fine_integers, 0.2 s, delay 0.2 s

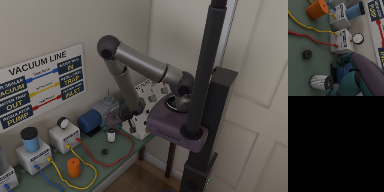R 396 75 116, 31 -33 -89, 73 69 0, 58, tips 15 10 124, 24 83 125, 7 83 125, -10 40 66, -22 40 59. Base. Camera -244 902 1015, 40 -74 -54, -86 -51 6
39592,7517,11565,10697,24753,-2568,5825,1496,1015,12421,2411,8343,12529,659,8337,12519,-972,4035,6568,-2168,3953,5912,0,0,0

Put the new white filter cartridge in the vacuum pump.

39781,7299,10893,10697,24751,-2551,5838,1503,993,12418,2408,8359,12529,655,8295,12523,-974,4035,6572,-2129,3961,5843,-8,10,0
